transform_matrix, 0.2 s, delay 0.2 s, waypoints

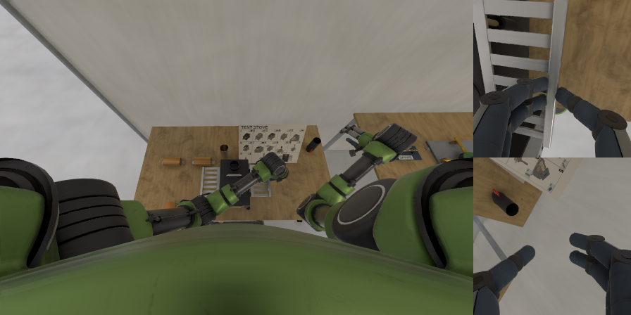R 486 -514 443, 74 14 -66, 46 61 65, 40, tips 0 -29 146, 12 28 147, -12 28 146. L 333 -176 245, 1 19 -98, 1 -98 -19, 5, tips 0 11 144, 12 -11 147, -12 -11 147. Base. Head 0 66. Camera 93 -2 1070, 41 0 -91, 0 -100 0
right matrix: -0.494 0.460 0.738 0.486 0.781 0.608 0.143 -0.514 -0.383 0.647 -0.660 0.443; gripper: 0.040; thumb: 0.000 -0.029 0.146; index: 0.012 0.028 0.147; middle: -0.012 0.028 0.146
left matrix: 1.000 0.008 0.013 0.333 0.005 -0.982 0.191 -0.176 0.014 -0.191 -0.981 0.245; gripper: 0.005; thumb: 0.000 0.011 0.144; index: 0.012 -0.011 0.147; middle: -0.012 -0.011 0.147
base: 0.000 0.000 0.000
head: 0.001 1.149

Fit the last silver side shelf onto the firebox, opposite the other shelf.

right matrix: -0.503 0.461 0.731 0.485 0.774 0.616 0.145 -0.514 -0.383 0.639 -0.667 0.443; index: 0.012 0.029 0.147
left matrix: 1.000 0.008 0.014 0.337 0.005 -0.981 0.192 -0.175 0.016 -0.192 -0.981 0.240; gripper: 0.000; thumb: 0.000 -0.016 0.130; index: 0.012 0.013 0.134; middle: -0.012 0.014 0.133
base: 0.000 0.001 0.000
